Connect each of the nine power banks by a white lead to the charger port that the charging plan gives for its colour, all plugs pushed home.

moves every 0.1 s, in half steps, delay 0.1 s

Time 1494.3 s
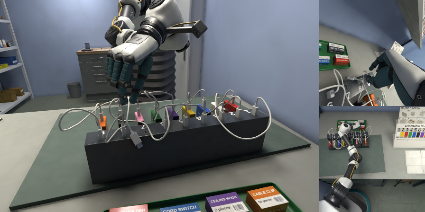C523 R480534344479597485450476417006t515532625i516562626m506544574r490540566l479540559e464507443

R501534496512520482500
R504542503512520482500
R503544505508514487500
R499538506505506495500
R497528506
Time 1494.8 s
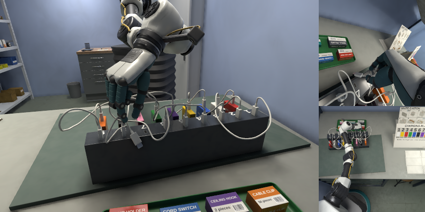C523 R480545343491600496436491424006t515532625i516562626m506544574r490540566l479540559e475504442

R495518505
R497508506
hold
hold
hold
hold
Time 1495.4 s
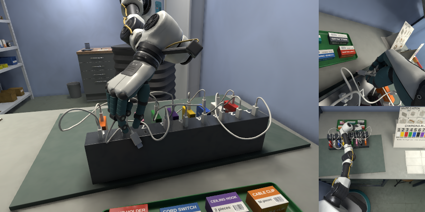C523 R480549343491600497436492424006t515532625i516562626m506544574r490540566l479540559e476505443

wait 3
R497498507500502502500
R495502507
R497506507
R497506506
R497506506
R497502506
